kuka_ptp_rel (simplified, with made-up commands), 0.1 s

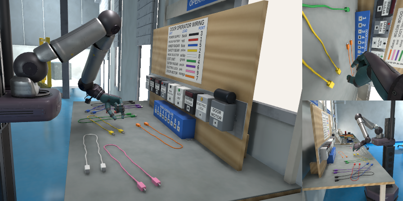R joints -5 57 45 128 63 -86 -83, 420 121 71, 25 -68 -68, 94 35 0, 16, tips 15 25 124, 15 68 125, 6 43 74, -10 40 66, -21 39 60. Torso joints 720. Base. Camera 227 -926 392, 32 92 -21, 95 -31 6

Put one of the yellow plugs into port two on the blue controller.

PTP_REL {A1 -0.13, A2 1.89, A3 -1.82, A4 -0.61, A5 -1.84, A6 0.10, A7 1.26}
GRIP(15.6)
